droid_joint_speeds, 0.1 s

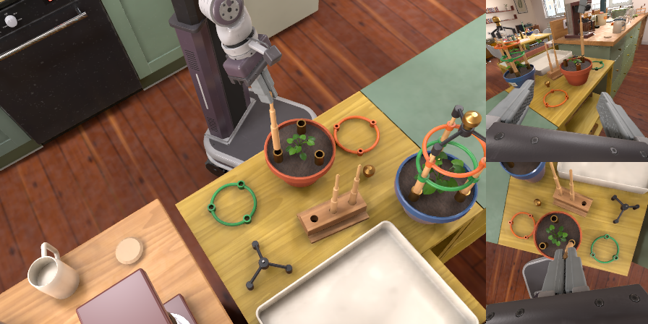R joints 51 21 6 134 72 15 66, 315 -413 1134, 34 -3 -94, -11 -99 -1, 6. L joints 22 67 20 114 -97 -76 140, 326 62 1042, 17 -97 -19, -94 -10 -32, 94. Torso joints 891. Base. Camera 623 -911 1876, -33 39 -86, 88 46 -12

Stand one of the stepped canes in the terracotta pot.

[0.00, 0.03, -0.03, -0.02, -0.05, 0.01, 0.05, 1.00, 0.00, 0.00, 0.00, 0.00, 0.00, 0.00, 0.00, 0.00, 0.000, 0.000, 0.000, 0.00]
